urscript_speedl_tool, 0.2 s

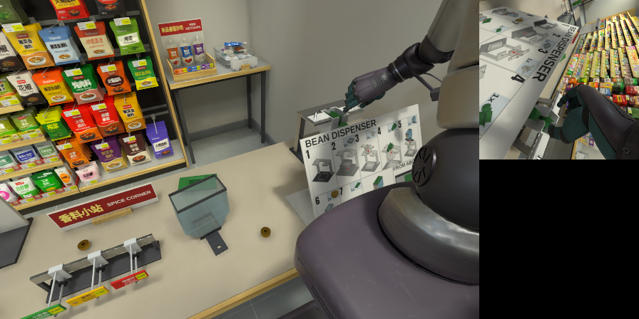R 345 345 657, -5 81 58, -96 11 -24, 27, tips 15 18 124, 15 75 126, 7 44 74, -10 41 66, -21 39 59. Base. Camera 1419, -4 63 77, 100 6 0

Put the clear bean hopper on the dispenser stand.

speedl(in_tool([0.000, 0.000, 0.000, 0.00, 0.00, 0.00]), a=5)
rq_move(176)
set_thumb([-0.005, -0.012, 0.005])
set_index([-0.004, 0.025, 0.005])
set_middle([-0.001, -0.001, 0.027])
set_ring([0.000, -0.005, 0.004])
set_little([0.000, 0.000, 0.000])
set_base([0.000, 0.000, 0.00])
